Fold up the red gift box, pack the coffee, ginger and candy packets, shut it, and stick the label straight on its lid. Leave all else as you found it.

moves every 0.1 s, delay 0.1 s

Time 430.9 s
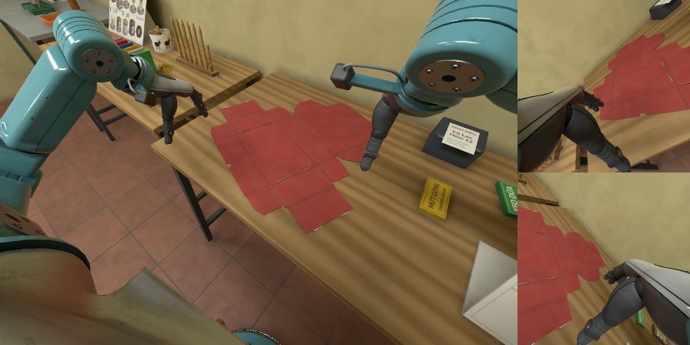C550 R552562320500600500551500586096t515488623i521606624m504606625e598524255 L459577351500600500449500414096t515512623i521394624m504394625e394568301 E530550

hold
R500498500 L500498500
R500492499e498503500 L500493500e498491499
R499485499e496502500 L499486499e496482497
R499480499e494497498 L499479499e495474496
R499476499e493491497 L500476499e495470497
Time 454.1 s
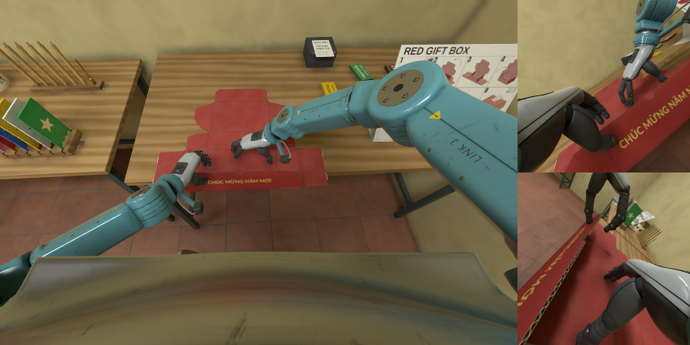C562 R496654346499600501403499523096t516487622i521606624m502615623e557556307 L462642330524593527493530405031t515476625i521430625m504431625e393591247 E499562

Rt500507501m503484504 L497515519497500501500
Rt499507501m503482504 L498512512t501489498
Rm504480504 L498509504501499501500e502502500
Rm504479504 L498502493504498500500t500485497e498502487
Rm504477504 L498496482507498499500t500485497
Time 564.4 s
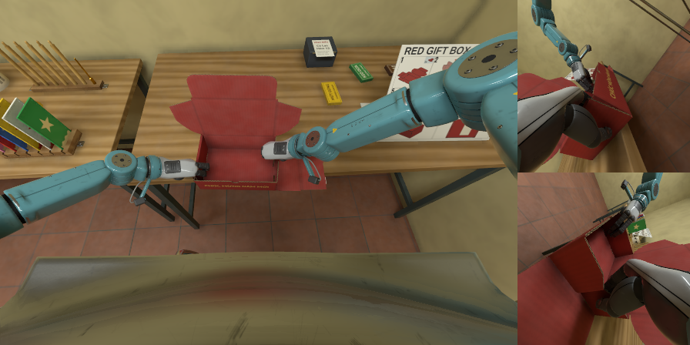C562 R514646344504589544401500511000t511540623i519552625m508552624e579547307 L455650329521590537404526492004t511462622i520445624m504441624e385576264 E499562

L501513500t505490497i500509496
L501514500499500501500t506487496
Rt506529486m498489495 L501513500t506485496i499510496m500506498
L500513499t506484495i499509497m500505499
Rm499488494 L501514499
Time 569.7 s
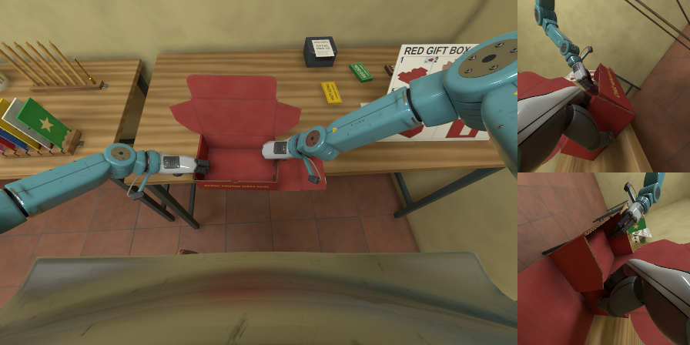C562 R514646344504590544401499511000t513540623i520552625m508552625e579546307 L454648331528591530405531496016t511469623i521440624m505436625e387576265 E499562

L499492507497503496500
L499493505498503497500i501501499
hold
Ri499485493m497485491
hold
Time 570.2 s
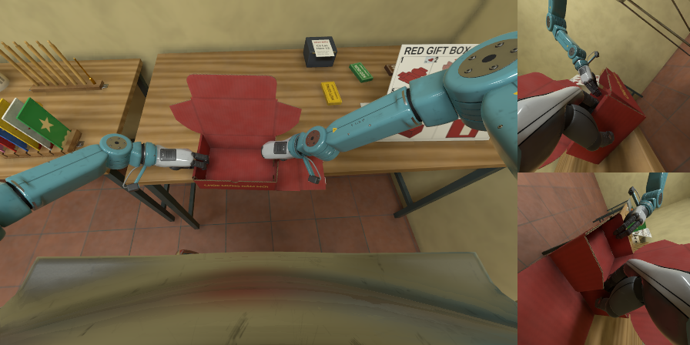C562 R514646343504590544401499511000t512541623i518552625m506552625e579546307 L454645332533591526406534498017t511469623i522439624m505436625e388576267 E499562

hold
Rt512530485m501486491 Li499503499
Lt504499501i499497501m500502500
Lt504497501i499496501m500504500
Lt504496501i500496501m500502500
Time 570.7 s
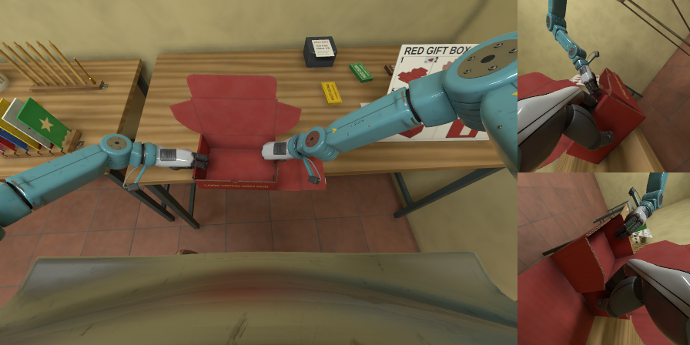C562 R514646343504590544401500510000t511541623i517552625m503552624e579547307 L454645332533591526406534498017t513469624i521437625m505436625e388576267 E499562

Lt502496500m500499500
L500501501t501495500
Lt501499499m500501499
Lt501489496i500507498m500507497
Lt503478491i499514495m500512496
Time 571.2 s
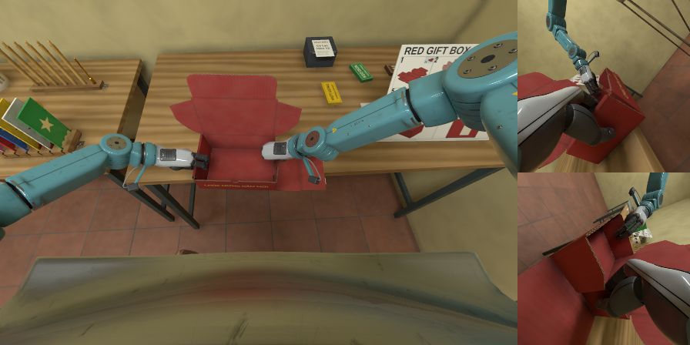C562 R514646343504590544401500510000t511541623i517552625m503552624e579547307 L454645332533591526406534498015t515465624i521435625m504435625e388576267 E499562

Rt511529485m502487492 Lt504470486i499519493m500514495
Lt503473488i499514495
Lt503475488
hold
L502500501
hold
L503500501499499501500
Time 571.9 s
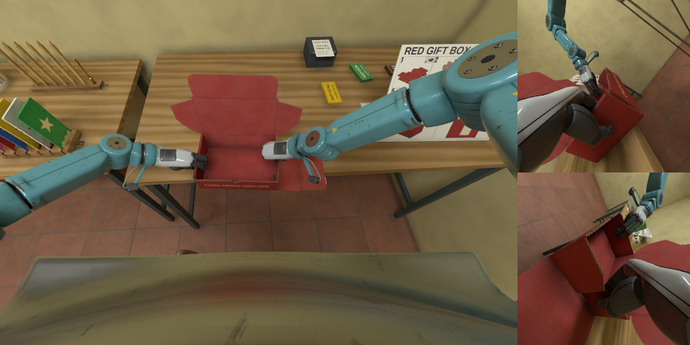C562 R514646343504590544401500511000t511541623i517553625m504552624e579547307 L454645332532591526406534498005t515460623i520441623m504439624e388576267 E499562

L504501501498498508500
L505503501498496516500
L505504501498495520500e496473523
L505506500498495520500
L504507500497495519500
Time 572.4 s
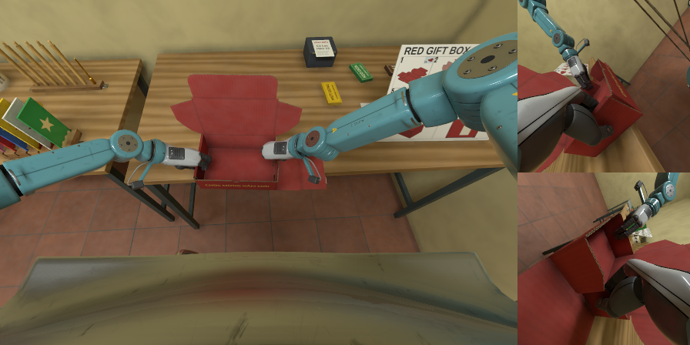C562 R514646344504590544401500511000t511541623i517553625m504553624e579547307 L455646333506597525401509491004t514460623i520443623m504440624e386566275 E499562

Rt510529486i503483493m501486492 L504509500497496518500
L504510500497496518500
L503511501497496517500t505474487m500507498
L501511501498497512500
hold
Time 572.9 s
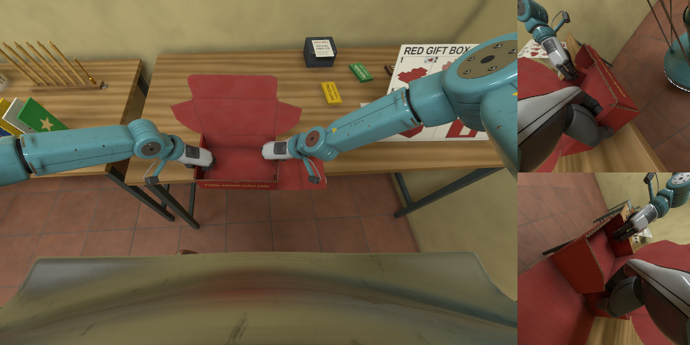C562 R514646344504590544401500511000t510541623i517552625m503552624e579547308 L455646333478595522403481485004t514463623i520445622m504442623e391563284 E499562

hold
hold
L498507501499500499500t502485495i500504499m500503499
L498504501500500497500t500500501i500501500m500501500
L498503501501501495500t500501500i500499500m500499500
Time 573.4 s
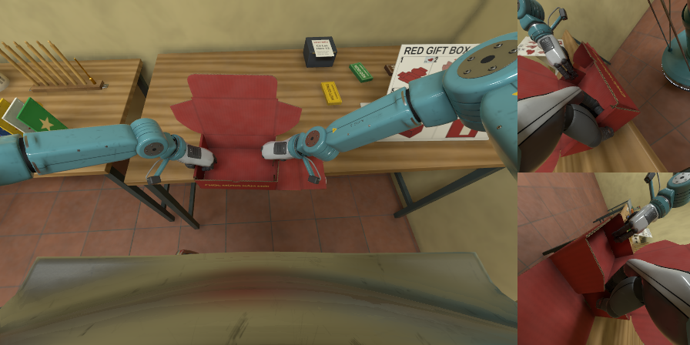C562 R514646343504590544401500511000t511541623i517552625m503552624e579547307 L455646333480595522403483485005t513464624i520445622m504442623e391563283 E499562

R502505501 L497502502503502494500t500501500i500498500m500498500
L497502503507503492500t500501499i500497500m500497500
L497502503510504489500
Rt510529486i503482492m502487493 L497502503511504488500m500498500e491498490
L497503503511504489500
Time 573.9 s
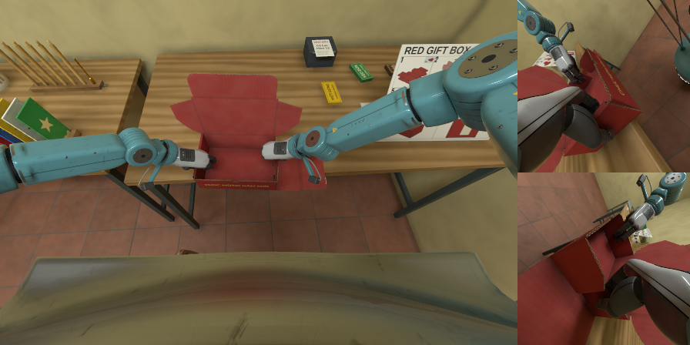C562 R514646343504590544401500511000t511541623i518553625m504553624e579547307 L455647334499593536400503490012t513466623i520441622m504438623e387563278 E499562

L498503504511504490500e495507488
Rt509529486i502483492m500485491 L498505504510504491500i500502500e496522477
L497505504511504491500m500501500
L497505504511504492500i500502499
L498503503508503495500i500502499
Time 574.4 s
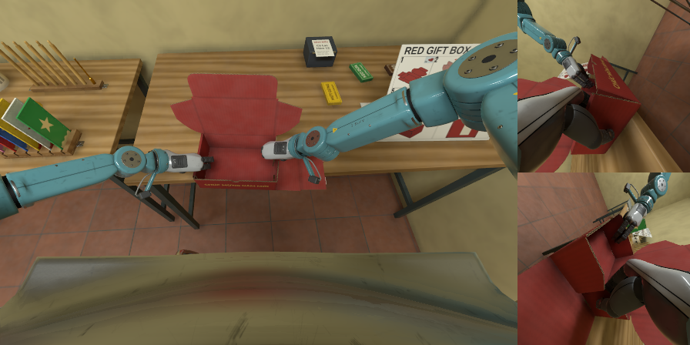C562 R514646343504590544401500511000t511541623i517552625m505552624e579547307 L455648336515585551402518498011t513466623i520441623m504438623e386574266 E499562

Li500502499m500501500
Ri503482492 L500501501
Li500502499
hold
Ri501484493 L500502500500500499500i499503499
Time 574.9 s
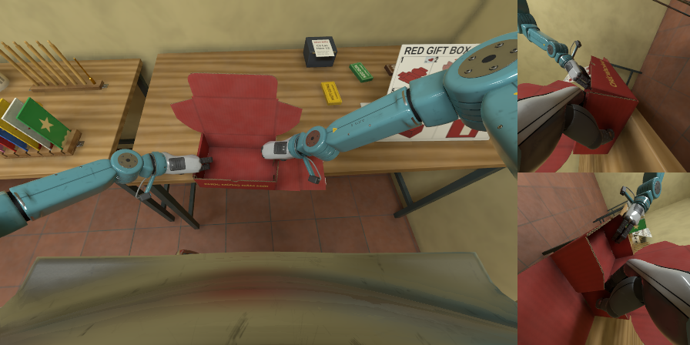C562 R514646343504590544401500511000t511541623i520552625m505552624e579547307 L455648336517583553402520500011t513466623i520442622m504439623e386576264 E499562

L500503500
Ri500485493 L500505500500500500500
L500505501i500502500
Ri499487494 L499506501m500501500
Ri498488495 L499506501
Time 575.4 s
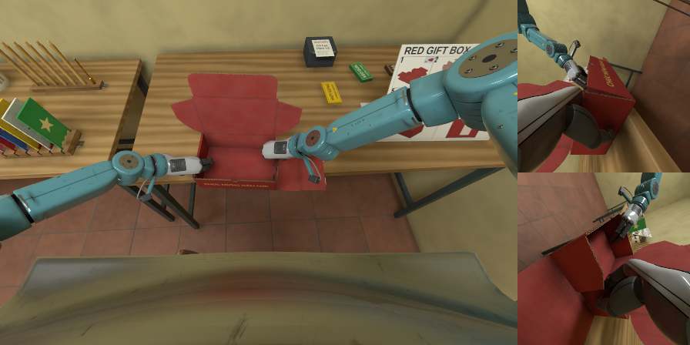C562 R514646344504590544401499511000t512541623i523552625m505552624e579546307 L455650336517583553402521500010t513466623i519442622m504439623e387578263 E499562

L499506500
R500500501500500500500 L499500500
Li501501500
hold
Li501501499
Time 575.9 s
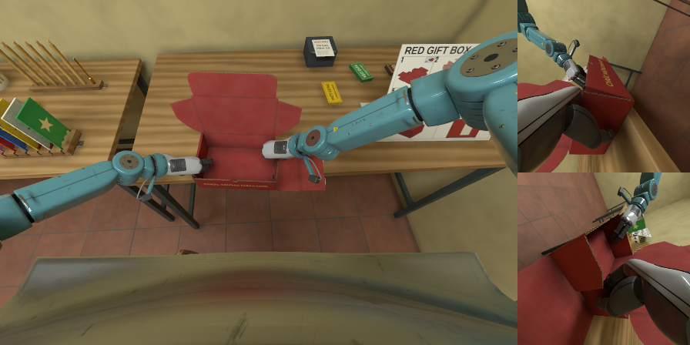C562 R514646344504590544401499511000t513541623i523553626m505553625e579546307 L455650336517583553402520500010t513466623i520443622m504440623e387578263 E499562

hold
R500502500
L500501500t502498501i501491503m500501502
L500504500i500490504
L500507500m500499501
L500509500t502493498i500502500m500502499
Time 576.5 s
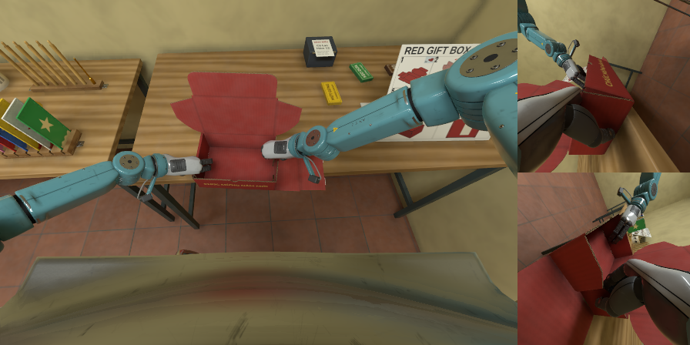C562 R514646344504589544401499511000t513541623i523553626m505553625e579546307 L455651336517583553402521500015t514466624i521433625m504439626e388579263 E499562

L499510500t503481493i500513496m501506497
L499512500t504471486i499520492m501510495
L499514500t505471487i499515494
R500502502t508528486i497486494 L499514499t505471487i499513495m500510496
L499514499
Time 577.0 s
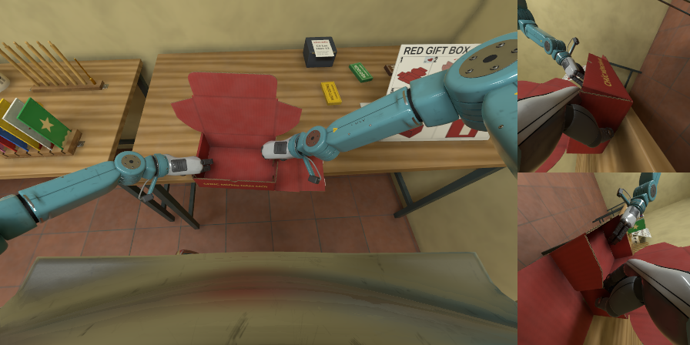C562 R514646344504589545401499511000t513541623i523553626m505553625e579547308 L454652337516584552402520498008t513464623i520442623m504440624e388579264 E499562

hold
L499515500
hold
L499514500
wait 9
L499515500
hold
hold
L499504500501501500500
L499505499502502500500
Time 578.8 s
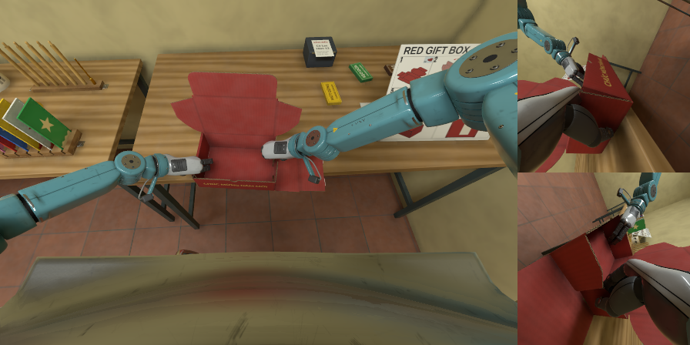C562 R514646344504590544401499511000t513541623i523553626m505553625e579546307 L454651337515585551402519498006t513463623i520443623m504440625e387578265 E499562

Ri497485493 L501503498t506471487i500513495m501511496
L502498496503502498500
L502495497
L502493497t506471486
Rt509528486i500484493
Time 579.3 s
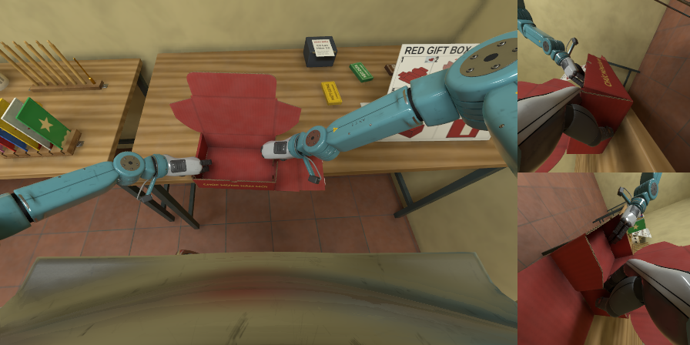C562 R514646343504590544401499511000t512541623i519553625m505553625e579546307 L454650335515584552402519498004t513463624i521445623m504443625e386577263 E499562

L503495499
hold
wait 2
L503498499
Ri501483492 L503501499
L503504499
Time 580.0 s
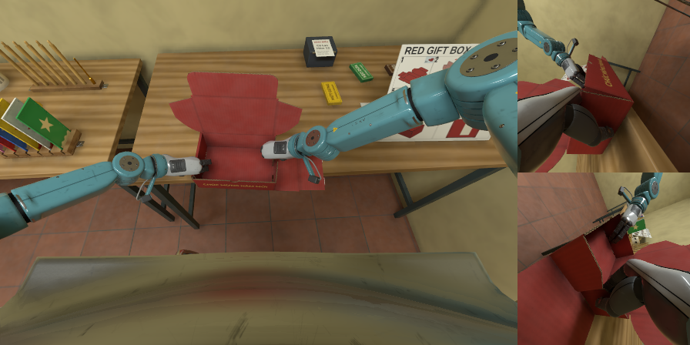C562 R514646343504590544401499510000t512541623i519553625m505553625e579546307 L454650335515584553402518498004t513463624i521445623m504443625e387577263 E499562

L503505499
Ri500485493 L503506499
L502509499
L502511499
Ri497487494m500484490 L502513499
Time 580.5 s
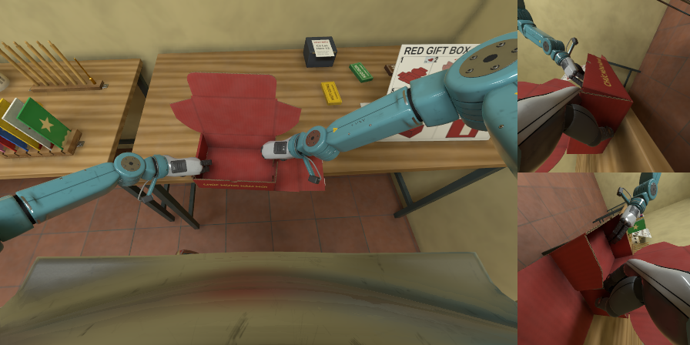C562 R514646344504590544401499511000t514541623i524552625m505553625e579546307 L454651336515584553402519498004t513463624i521446623m504443625e387578264 E499562

L502514499
hold
hold
L502514499
hold
hold
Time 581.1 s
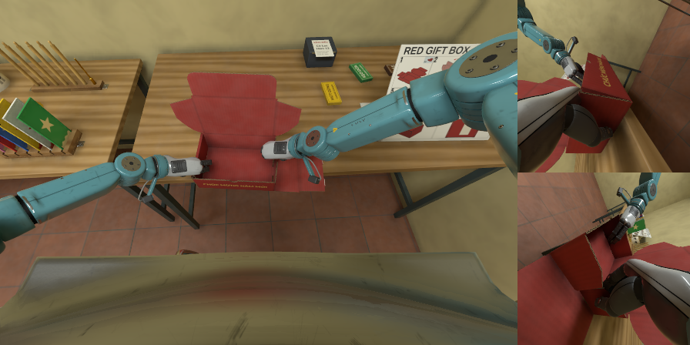C562 R514646344504589544401499511000t514541623i522553625m506553625e579547308 L454652336515584552402519497004t512463623i521445623m504443625e387579264 E499562

R499502504t504515494i499493497m499491495 L502512499
R498502504t500501500i500499500m500499500 L502510499
R497502504t500499500i500501500m500501500 L502508499
R497500504t500498500i500501500m501502500 L502506499
R497495503t500499500i500502500m501503500e501497500 L502504499
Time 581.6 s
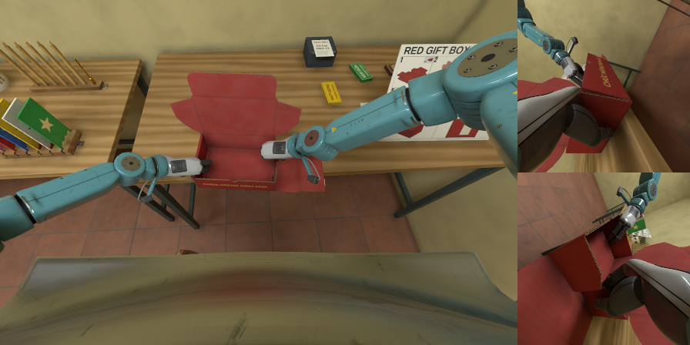C562 R513646344504590544401499511001t514538624i522555626m505554625e578546308 L454651336515584552402519498004t512462623i521445623m504442625e387578263 E499562

R497488502t500498500i500503500m501503500
R497476502t501491500i500511500m500509500 L503503499
R497468501499501501500t501483500i499514499m499514500
R502471497495508506500t502480500i499513500m498513501
R508479493491515511500t501488501
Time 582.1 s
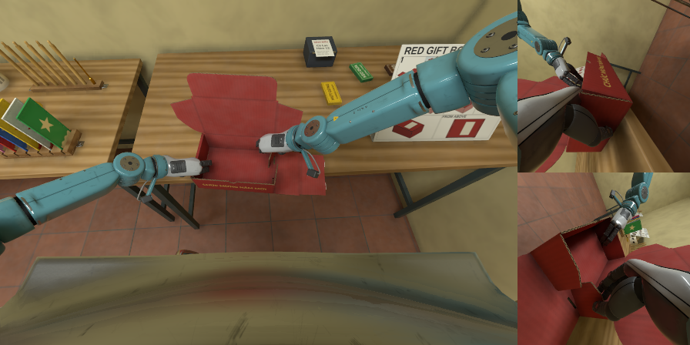C562 R512634343503591542401496515029t515524624i522568625m505568625e581537308 L455652336517584552402520499004t512462623i521445623m504441625e388579262 E499562

R514487491487522516500t500498500m499504500
R517492490485526520500
R521495488484528522500
R524496487484528521500t500502500e546525469
R527502486485530520500e541527466
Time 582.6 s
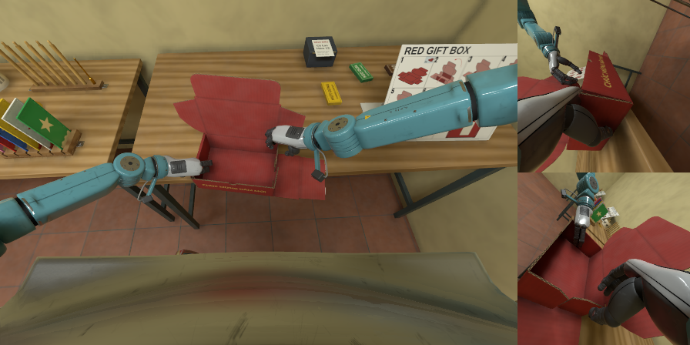C562 R519629337487597521420477556035t515522624i521571626m504571625e603546296 L455651335517583553402520500004t512462623i521445623m504441625e388579262 E499562

R529509484487531518500e535531463
R531518481489533515500e529534461
R532524480490535513500e521534462
R532528480490536512500e514531466
R532528481490536511500e509526471 Lt507473487m500511495
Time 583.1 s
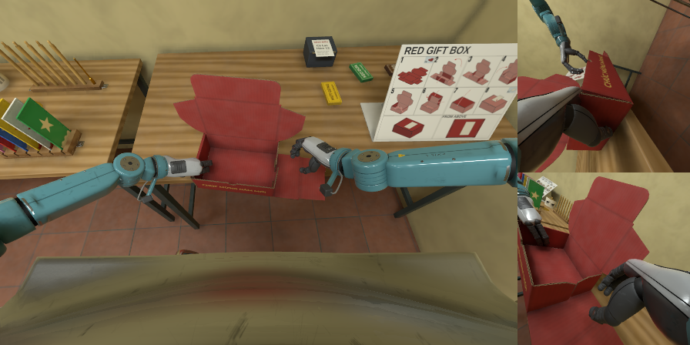C562 R536638327468594515480478596034t515523624i521571626m504571625e616561278 L455651336517583553402520500004t512462623i521445623m504441625e388579262 E499562

R531527481490536511500e506522475
R531526481491533511500e505517477
R533523478494522513500
R534521475498511514500
R530521476500504513500
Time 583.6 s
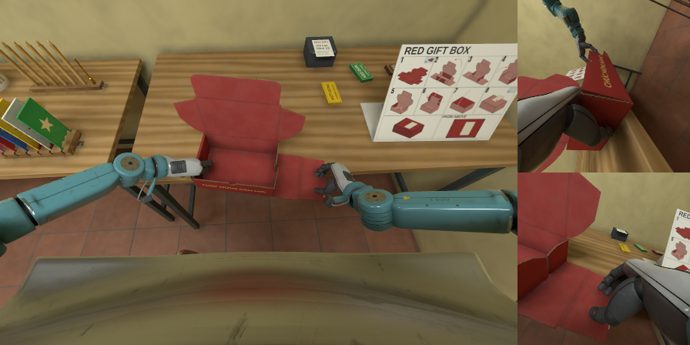C562 R551649317457588520528492596034t515523624i521571626m504571625e622568263 L455652335517583552402520500004t512462623i521445623m504441625e388579262 E499562

R522523481500501510500
R511526489
R501527496500499502500
R491518500
R485507501
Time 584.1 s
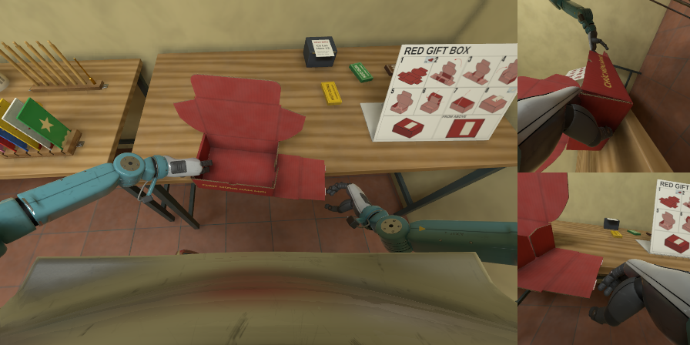C562 R557662310447582521530495595034t515523624i521571626m504571625e621573257 L455652335517583553402520500004t512462623i521445623m504441625e388579262 E499562

R488500501
hold
R499500501
hold
hold
Ri500500499
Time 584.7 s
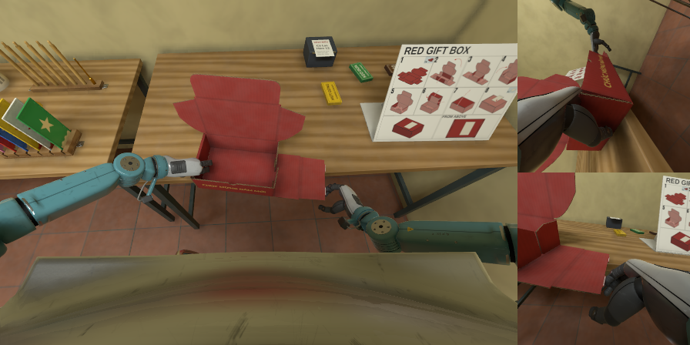C562 R554662310447582521530495595034t515523624i521571625m504571625e620575258 L455652335517583553402520500004t512462623i521445623m504441625e388579262 E499562

R500500500
R500499499
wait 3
R500500502 L501503500501498500500
R501500504500499500500i500500501 L501503500501497500500
R502500506 L501503499501496500500
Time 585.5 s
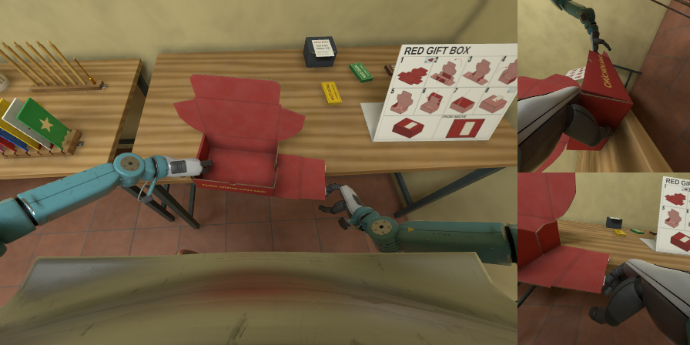C562 R554662311447582520530495595034t515523624i521571625m504571625e620574258 L455652336516583553402520498004t512462623i521445623m504441625e388579262 E499562

R502500507500498500500 L501503500501496499500
R502500506 L501503500501496499500
R502500506500498500500 L501503500501496500500
R502501506 L501503500501496500500
R502501506500499500500 L502503500501496500500t508473488m501512494
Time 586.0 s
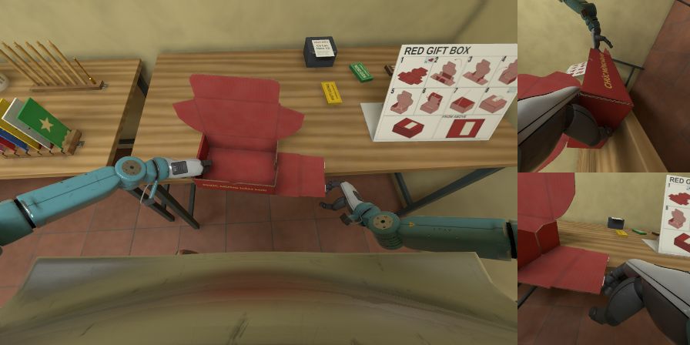C562 R555662314446582519527495596034t515523624i521571626m504571625e620574259 L455652335513583554403521492004t511462623i521445623m504441625e387578262 E499562

L502503500501497500500
hold
R500500500
hold
hold
R497500493499502500500
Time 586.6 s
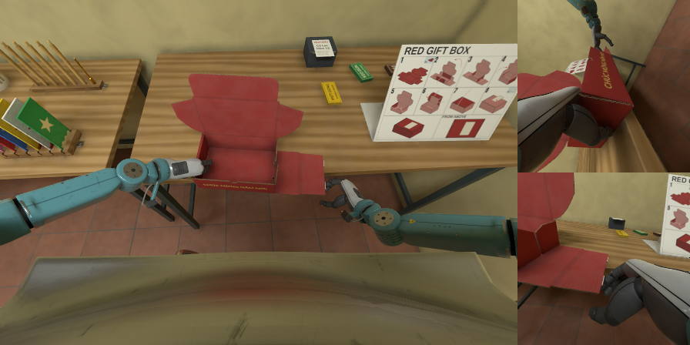C562 R555662314446582519527495596034t515523624i521571626m504571625e620573259 L455652335512583554403521489004t511462623i521445623m505441625e387578262 E499562

R495498486499504500500
R494490484500505500500
R495480488501504500500
R493469494500502500500
R492460500
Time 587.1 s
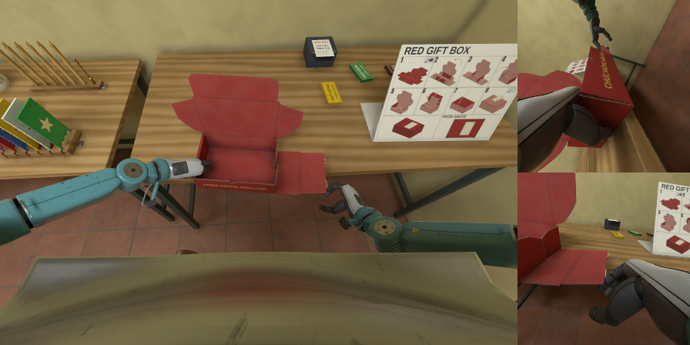C562 R552654309448582522533496594034t515523624i521571626m504571625e623571256 L455652335512583554403521490004t511462623i521445623m505440625e387578262 E499562

R487457504501499499500i500500499
R482458505503498498500
R476461506504497497500e499495512 L502503499
R472464507504496496500e494500517
R467469508505495495500e487507521
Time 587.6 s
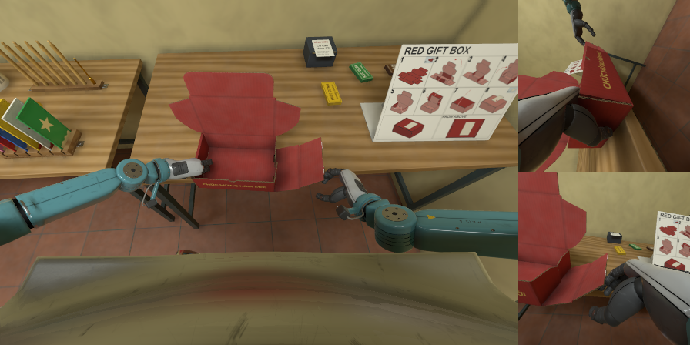C562 R541631311451584524528489595034t515523624i521571625m504571625e624566260 L454651336512583554403521489004t512462623i521445623m505441625e386578262 E499562

R464474508505495494500e481513524
R460480508506495493500e474518527
R458485508507494492500i500500501e468520529
R456491508508493490500e462521529 Lt509473487
R458497508509492489500e460519527
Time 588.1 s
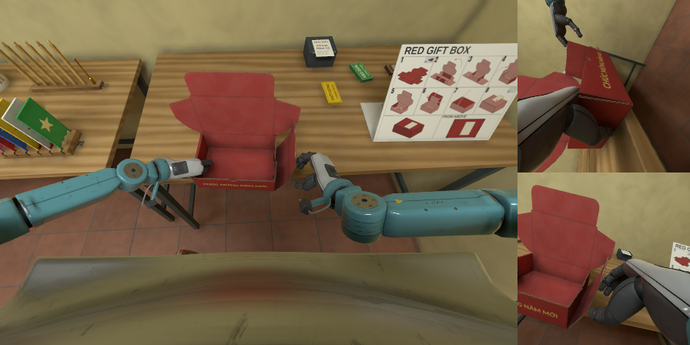C562 R520623316461587530515474595034t515523624i521571626m504571625e610575274 L454652336511583554403521489004t512462623i521445623m505441625e386577263 E499562

R470503508510485487500e477505520
R485507506511476486500e497490512
R495509506511471487500e511480507
R497509506509468489500e515476506
R497508507507467490500i501501500e514474508
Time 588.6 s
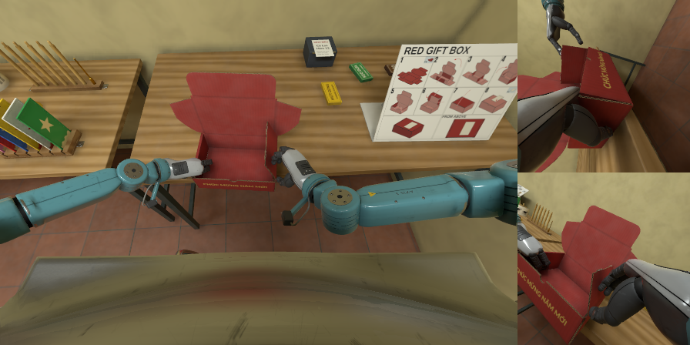C562 R514626319467589531471459586034t515523624i521570625m504571625e607571281 L454652336511583555403520489004t512462623i521445623m505441625e386577263 E499562

R497509508506467490500e510473511
R498509509504466491500e504473514
R498509509502468491500i501502500e499474516
R499506506501480494500i500502500e497484511
R498503502500492498500e497494505
